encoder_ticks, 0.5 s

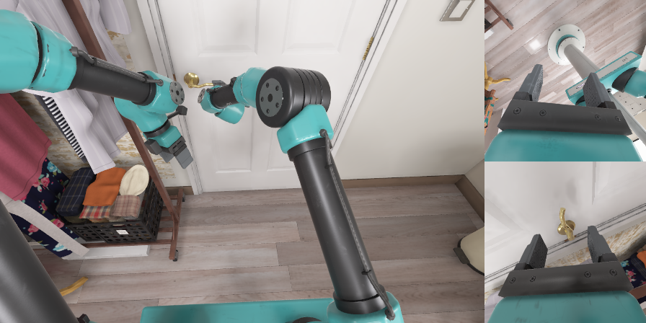R joints -22 63 73 23 -28 -118, 868 64 948, 92 28 -26, -29 8 -95, 70. L joints -14 24 117 -1 48 -21, 487 163 990, -15 -29 -94, -58 -75 32, 70. Camera 47 -3 1496, 64 -3 -77, -4 -100 0
1797,2770,2879,2311,1725,708,70,1894,2317,3379,2037,2599,1808,70

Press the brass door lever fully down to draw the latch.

1808,2895,2626,2343,1809,638,32,1894,2317,3379,2037,2599,1808,70
